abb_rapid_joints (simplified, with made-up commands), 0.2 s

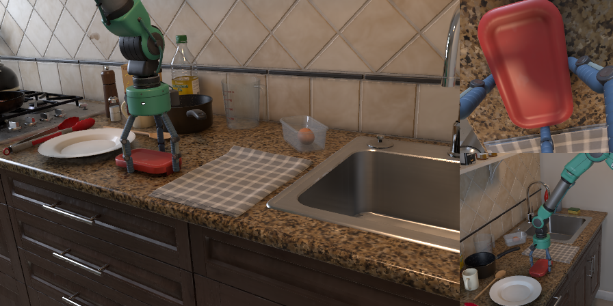R joints -45 10 41 95 0 34 60, 464 427 10, 0 -1 -100, 26 97 -1, 113. Torso joints 158. Camera 483 -709 416, 14 94 -33, 98 -17 -6
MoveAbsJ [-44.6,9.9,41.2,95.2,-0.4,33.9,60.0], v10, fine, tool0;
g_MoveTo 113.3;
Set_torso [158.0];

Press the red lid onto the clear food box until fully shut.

MoveAbsJ [-44.2,7.7,39.3,95.6,0.1,37.5,60.2], v200, fine, tool0;
g_MoveTo 90.0;
